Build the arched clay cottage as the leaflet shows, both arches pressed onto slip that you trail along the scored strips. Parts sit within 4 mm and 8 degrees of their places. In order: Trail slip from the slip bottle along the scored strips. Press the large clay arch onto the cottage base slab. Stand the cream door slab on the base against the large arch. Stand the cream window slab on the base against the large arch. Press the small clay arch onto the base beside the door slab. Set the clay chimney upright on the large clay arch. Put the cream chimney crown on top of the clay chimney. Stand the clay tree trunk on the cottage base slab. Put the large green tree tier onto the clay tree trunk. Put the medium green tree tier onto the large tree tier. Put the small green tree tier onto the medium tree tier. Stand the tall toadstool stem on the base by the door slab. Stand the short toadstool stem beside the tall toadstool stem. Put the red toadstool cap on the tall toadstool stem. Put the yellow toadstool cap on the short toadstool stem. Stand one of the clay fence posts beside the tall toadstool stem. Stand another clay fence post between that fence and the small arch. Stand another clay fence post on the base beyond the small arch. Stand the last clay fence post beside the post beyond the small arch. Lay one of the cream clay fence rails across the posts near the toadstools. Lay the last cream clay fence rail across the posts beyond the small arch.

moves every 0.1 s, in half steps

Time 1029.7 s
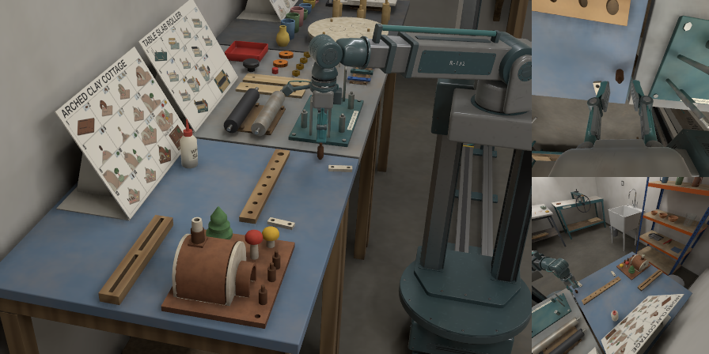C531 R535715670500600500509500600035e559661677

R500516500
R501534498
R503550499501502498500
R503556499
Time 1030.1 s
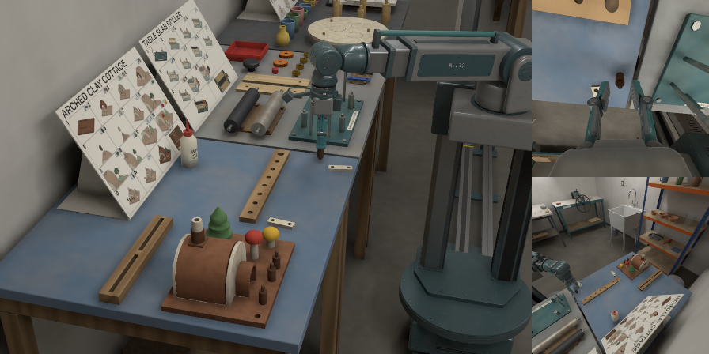C531 R535720670500600500509500600035e559665677

R500548500
R500538500
hold
R500510500
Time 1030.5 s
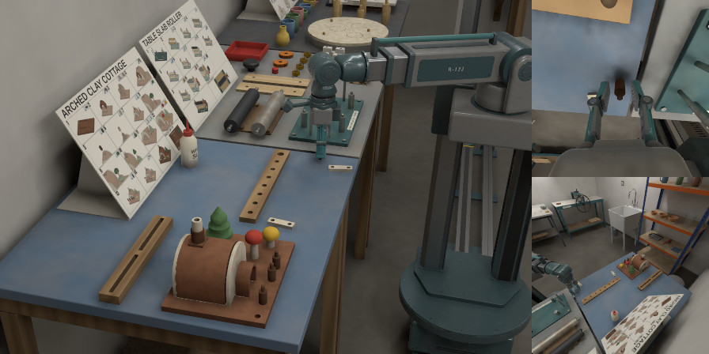C531 R535726670500600500509500600035e559671677

hold
R500500500500500500465
hold
hold
hold
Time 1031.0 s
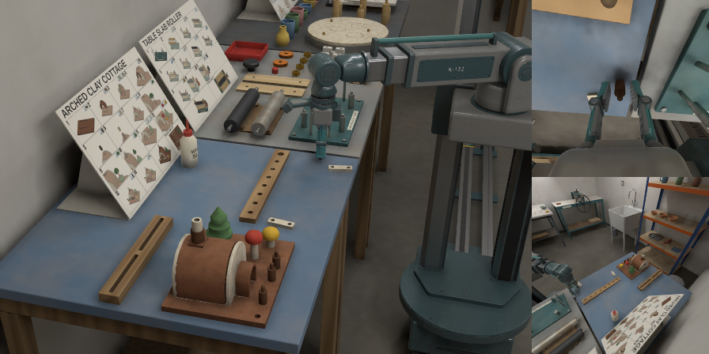C531 R535726670500600500509500600028e559671677

hold
hold
hold
hold
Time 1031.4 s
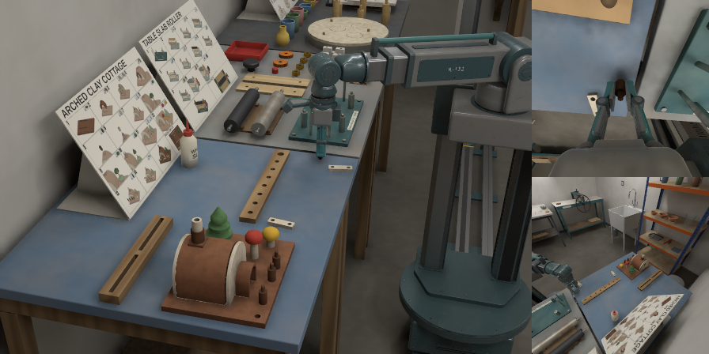C531 R535726670500600500509500600015e559671677

hold
hold
R500474496
R496448488
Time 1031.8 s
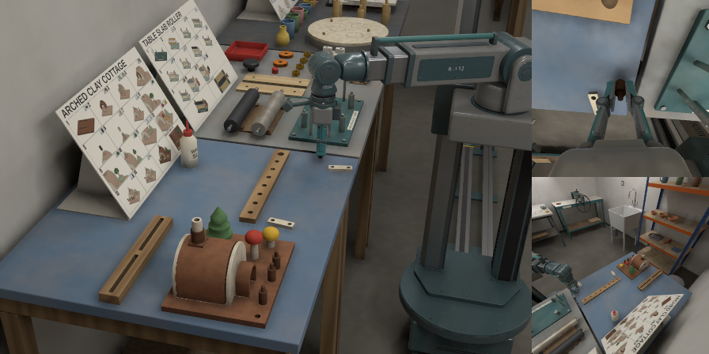C531 R535724670500600500509500600015e559670676

R491424462
R483416433
R475426405500502500500
R471442386
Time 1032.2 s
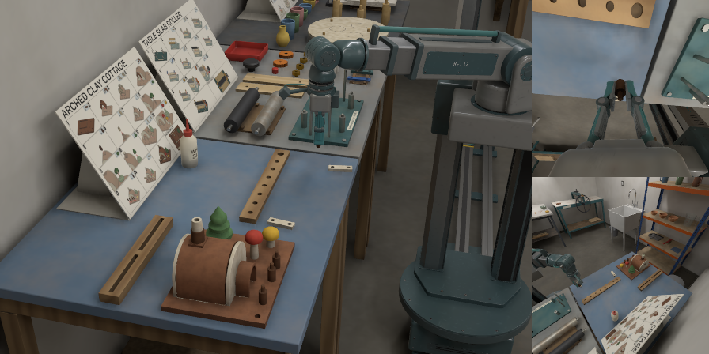C531 R532711658500600501510499599015e556659668

R469460374498504499500
R467472367
R468480366498504499500
R466484365
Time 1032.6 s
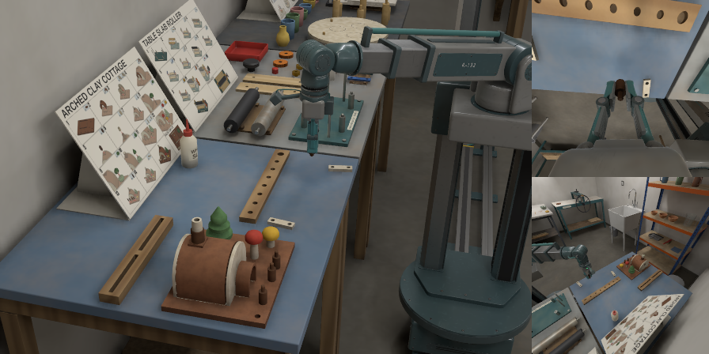C531 R526706636501600501512499599015e549654650

R468488366499504502500
R466490367
R467490367500504500500
R466488367498504499500
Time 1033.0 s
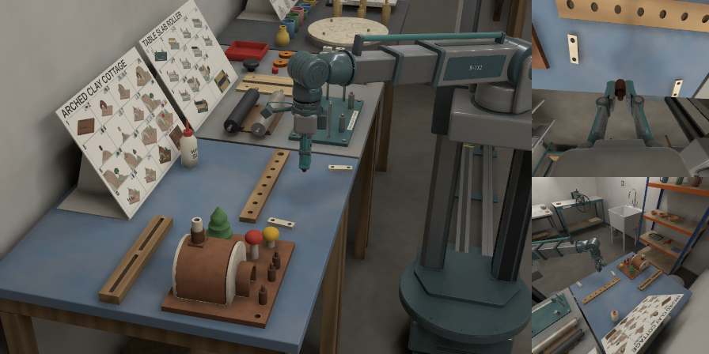C531 R521704613500600501514499599015e542652629

R466488365498504499500
R468488366
R468490366500504500500
R467490367
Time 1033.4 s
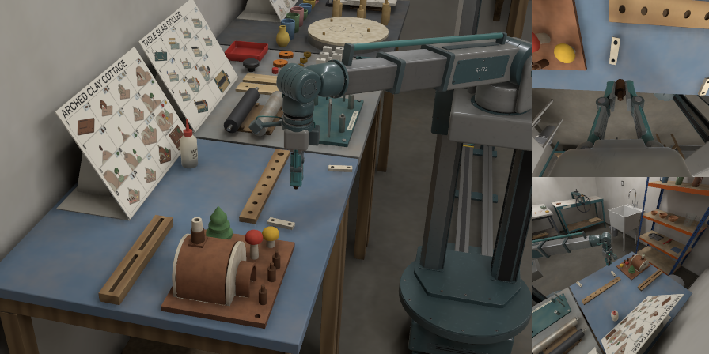C531 R515702590500600501516499599015e535650608

R466490367498504499500
R466490367497504501500
R466490367
R468490366500504500500
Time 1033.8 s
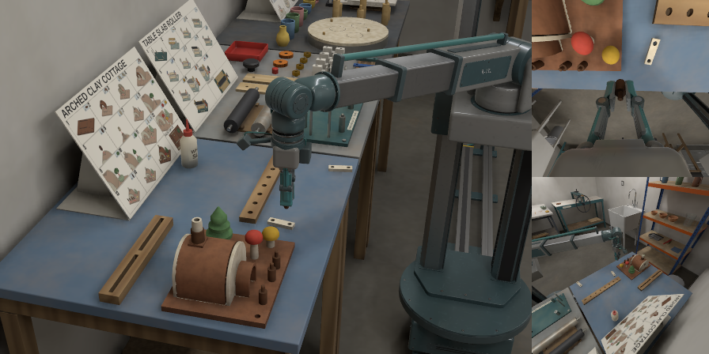C531 R509701568500600500518500598015e528648587

R468490366500504500500
R466494365500504500500
R466500367
R466506365498504499500
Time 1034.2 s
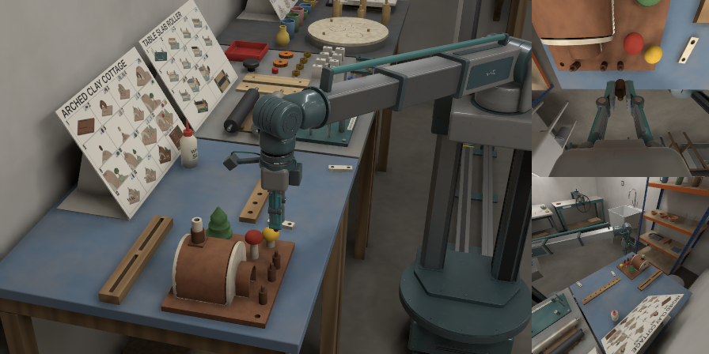C531 R503700545500600501520499598015e521647565

R467516367
R469528370497504501500
R470544377499504502500
R472560389
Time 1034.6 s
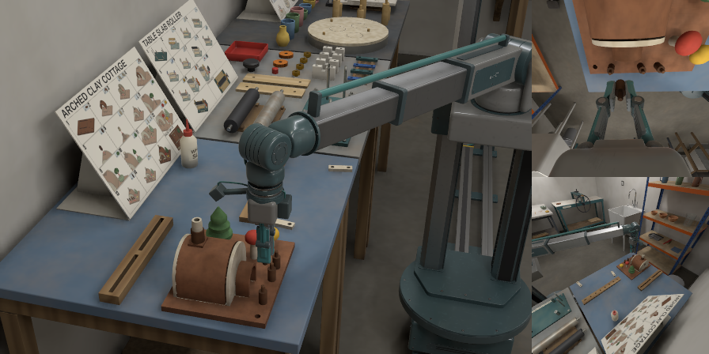C531 R498705523500600500523500597015e515650544

R478572408500502500500
R483574433
R490564460
R496548477
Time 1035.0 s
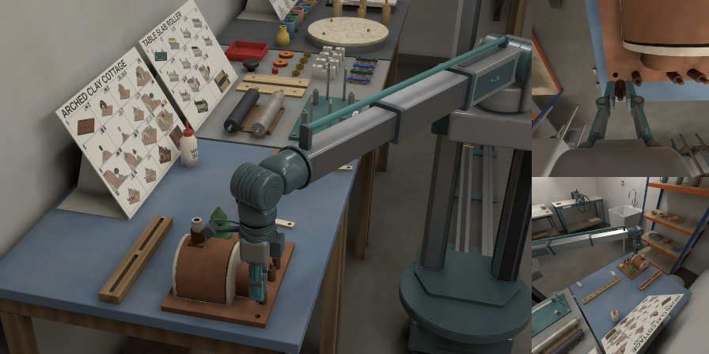C531 R495717512500600501524499597015e511661531

R498528489
R500514496
hold
hold
hold
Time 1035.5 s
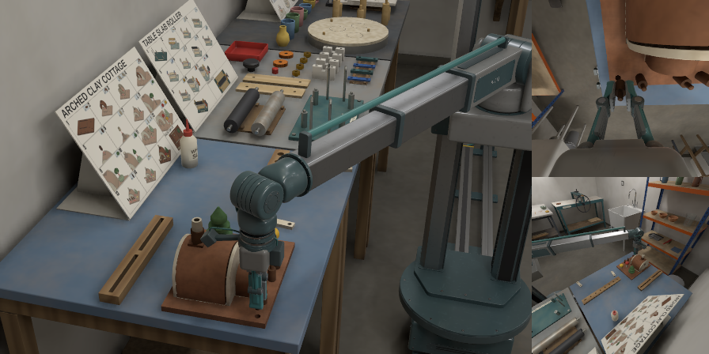C531 R495720511500600500523500597015e511664530

R501504498501500503500
R500510496
R500514494502500505500
R500514494
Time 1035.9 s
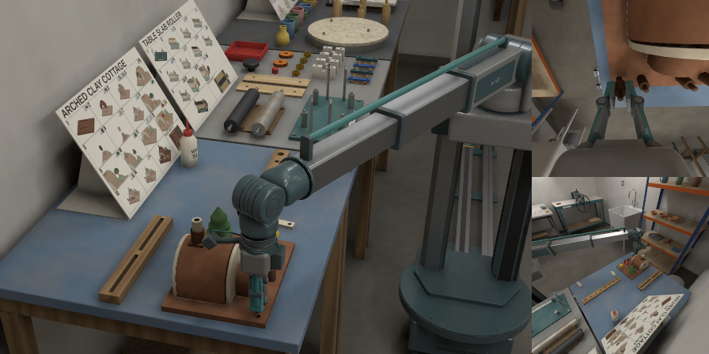C531 R495721510498600501523499597015e512665529

R501512496
R501510498
R500512500
R500514500
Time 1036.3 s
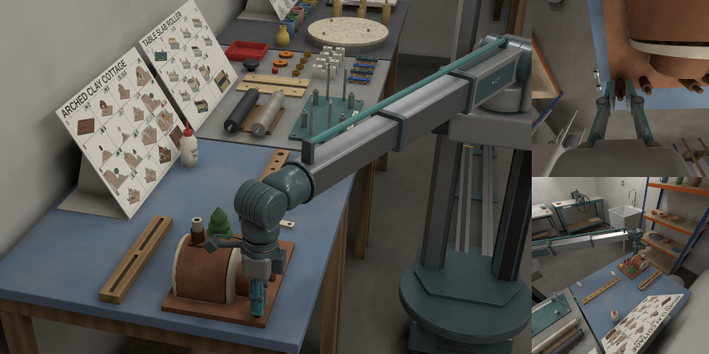C531 R495723510498600501523499597015e513667528

R500514500
R500514500
hold
hold
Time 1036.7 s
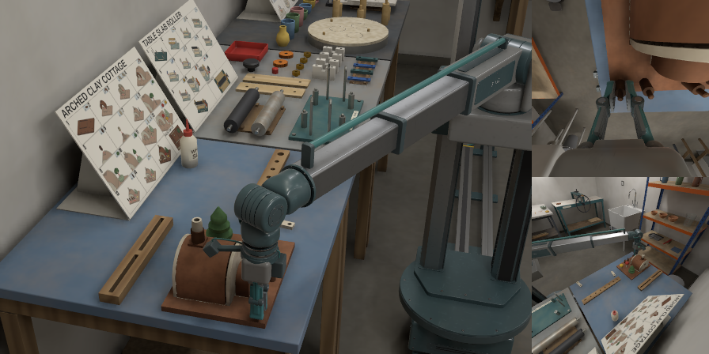C531 R495725510498600501524499597015e513669528

hold
hold
hold
R500502500500500500511
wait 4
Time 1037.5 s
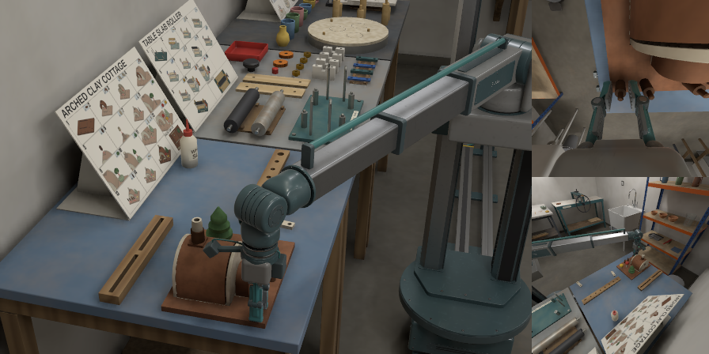C531 R495725510498600501524499597026e513669528

hold
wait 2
R500472500
R499444502
R503416510
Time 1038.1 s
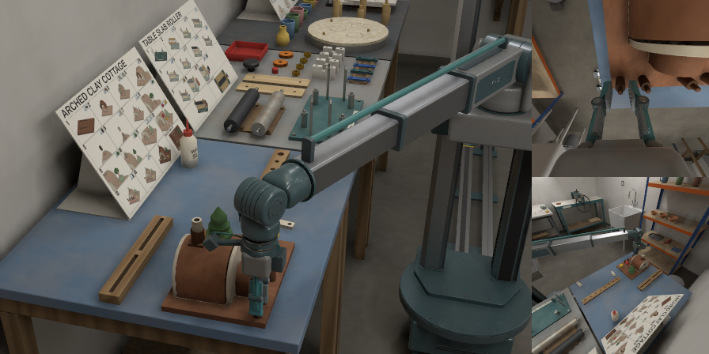C531 R495720510498600501524499597026e513666528

R508408524500500500512
R521422557
R534444590
R543468617500498500500
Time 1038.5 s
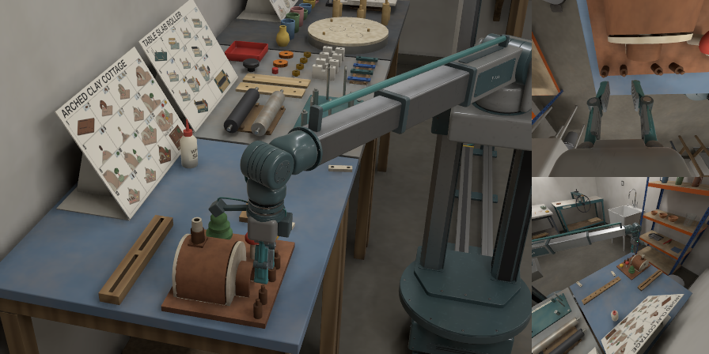C531 R499707520498600501523499597038e516654536

R547486629500496500500
R547498634500494500500
R547504634501494498500
R549506635
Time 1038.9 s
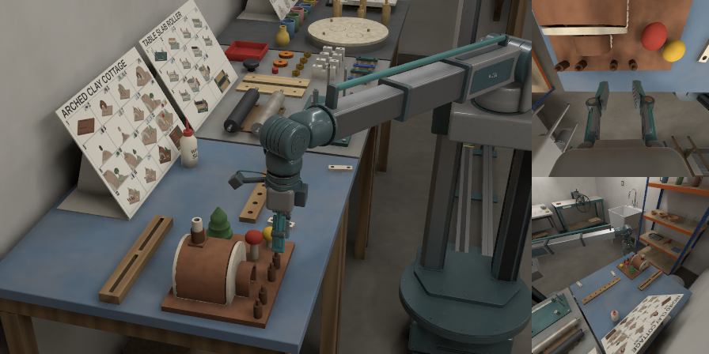C531 R507707543498600501520500598038e524653558

R549506635501496498500
R549506635501496498500
R549506635500494500500
R547508634
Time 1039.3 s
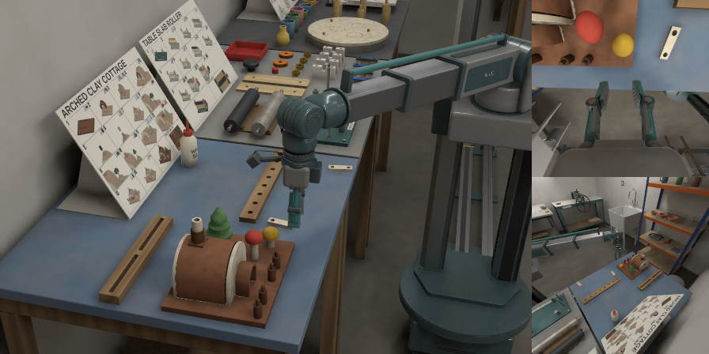C531 R515708566498600500518500598038e533654580

R547508634501496498500
R549506635501496498500
R549506635501494498500
R549506635
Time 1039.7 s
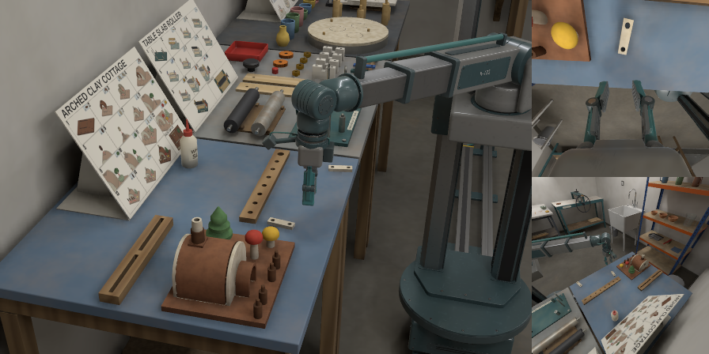C531 R524709589499600500515500599038e542655602

R547506634501496498500
R547506634501496498500
R549506635500494500500
R549506635500494500500
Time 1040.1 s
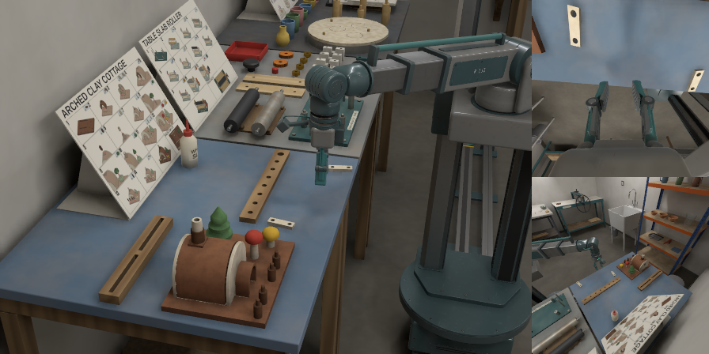C531 R532710612499600500512500599038e551657624

R550506633
R550506633501496498500
R550508633501496498500
R548514632501494498500
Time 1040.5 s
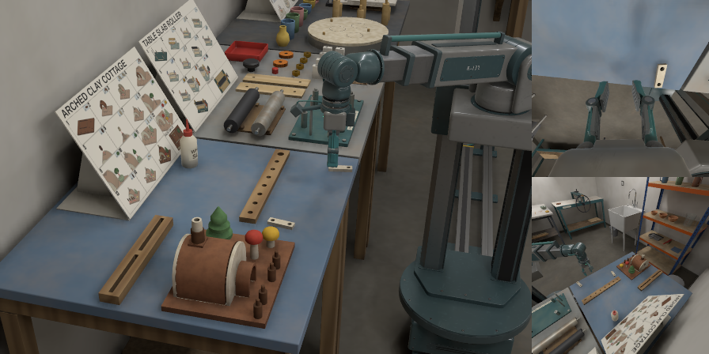C531 R540711635500600499509501600038e560658645

R545522629
R540536612
R533548588502498501500
R522550555
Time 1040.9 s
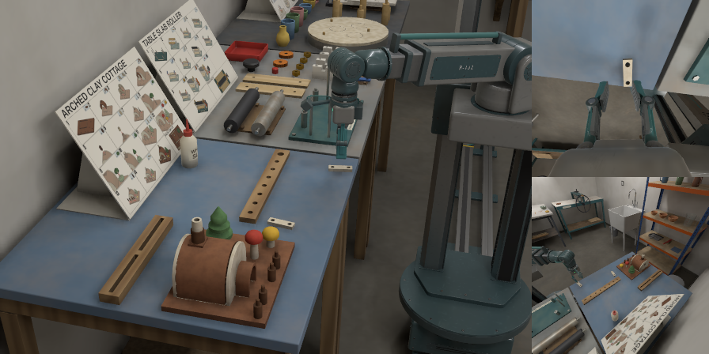C531 R547717653500600499508501600038e569663662

R510542530
R504528512
hold
hold
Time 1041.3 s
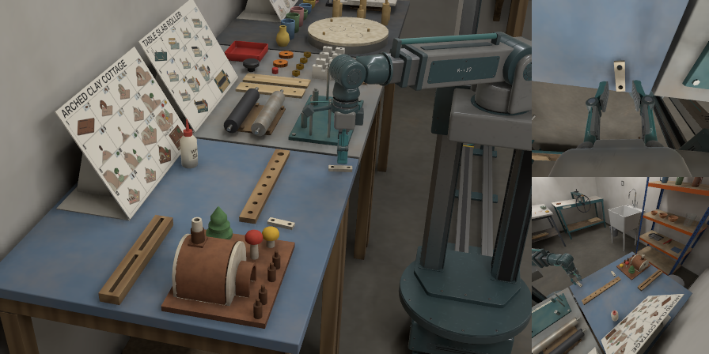C531 R548722655500600500507500600038e570667665

hold
hold
R500520500
R498538499
R498546499
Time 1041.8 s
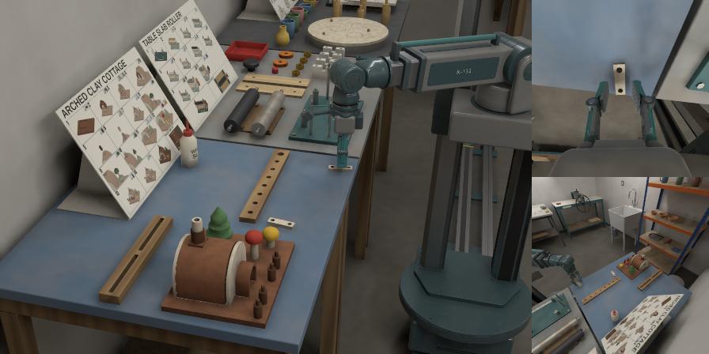C531 R547726655500600500507500600038e570670665

R498540499
R500524500
R500512500
hold
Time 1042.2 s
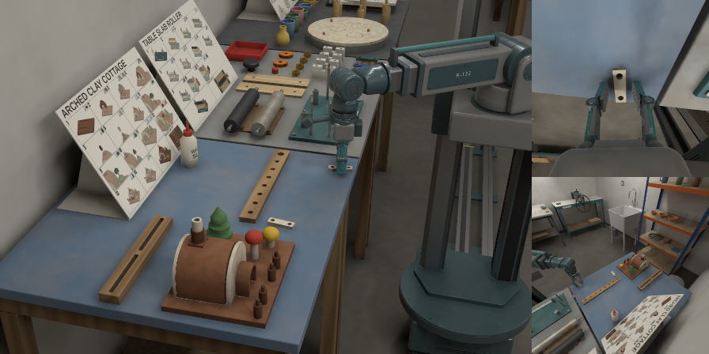C531 R547730655500600500507500600038e570674665

hold
R500500500500498500462
hold
hold
hold
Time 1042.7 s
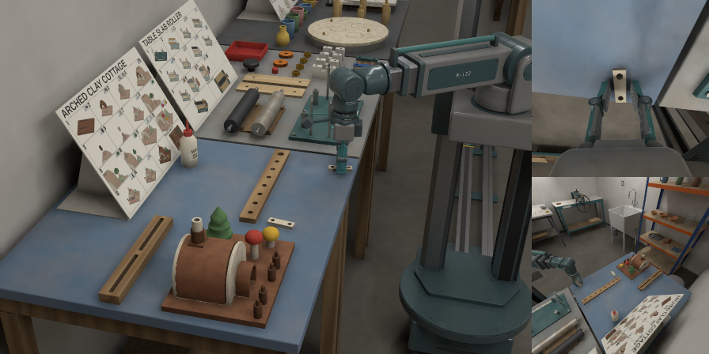C531 R547730655500600500506500600028e570674665

hold
hold
hold
hold
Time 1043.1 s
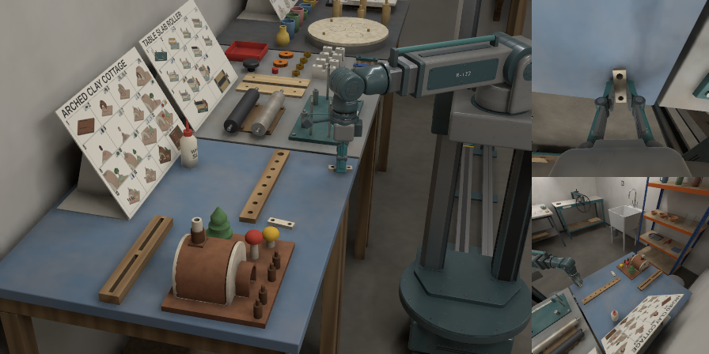C531 R547730655500600500506500600018e570674665

hold
hold
R497474497
R494446489500498500500
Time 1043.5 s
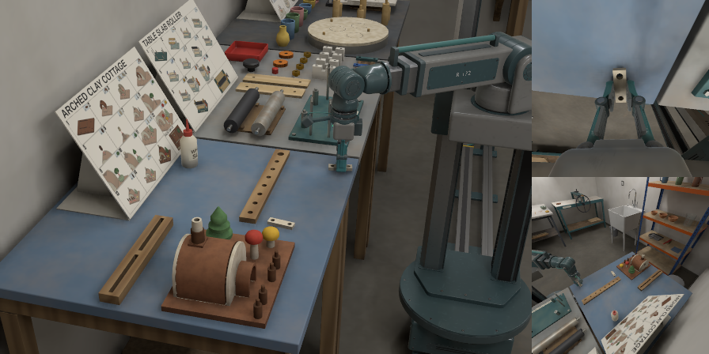C531 R547728655500600500506500600018e570673665

R484422464500490500500
R476416435500480500500
R464426409500468500500
R458442392500460500500
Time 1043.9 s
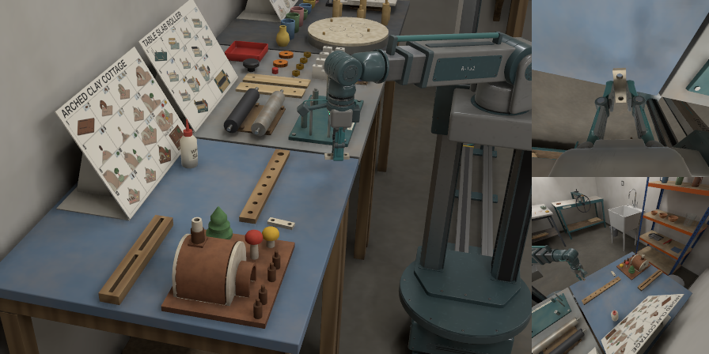C531 R543715644500600500494500600018e566662657

R453460381500454500500
R451470376500452500500
R451480376498452499500
R451486376498452499500
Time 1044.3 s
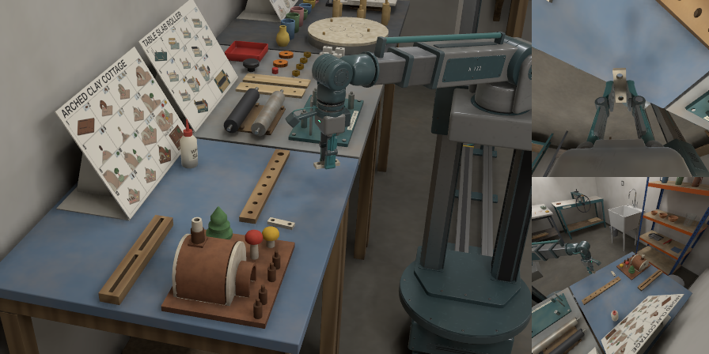C531 R534710623500600500466500594018e557657639

R452488374498452499500
R452488374500452500500
R452488374500452500500
R450488374500452500500
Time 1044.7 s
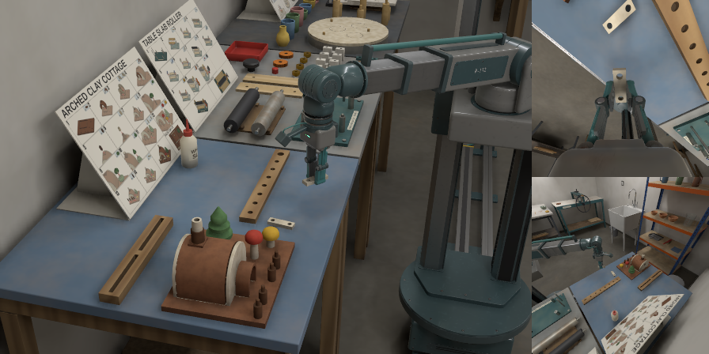C531 R526708602500600501441500581018e547655619

R450490374498452499500
R449490375498454499500
R452488374498454499500
R451488376497452501500
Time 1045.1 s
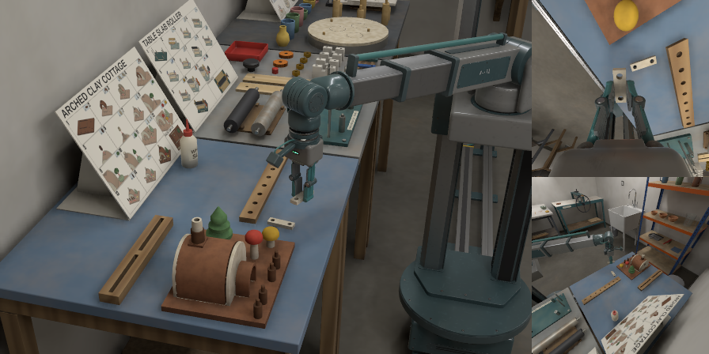C531 R518706581501600500421500562018e537653599

R452488374499452502500
R452492374499452502500
R450498374500454500500
R452506379498458499500
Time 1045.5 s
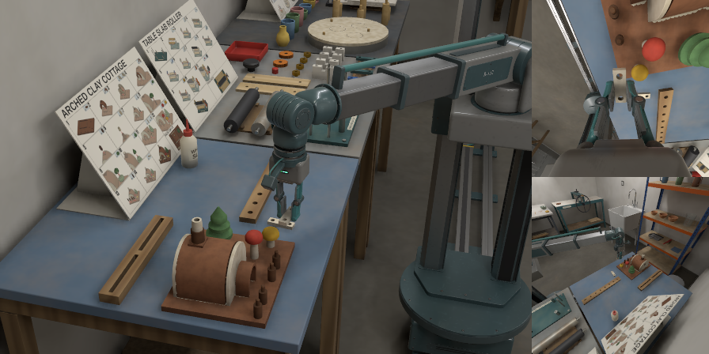C531 R509705559500600500407500537018e528651579

R457522394498466499500
R465534412498476499500
R478540440
R485538466499494502500
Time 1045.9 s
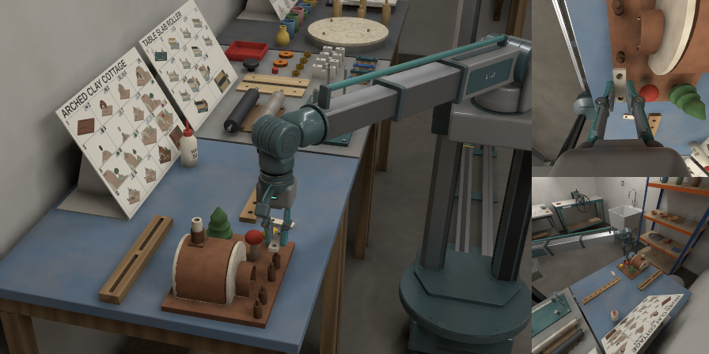C531 R504710545501600500403501524018e521655564

R495524485
R498512495
R501504498500500500500
hold
R500500500
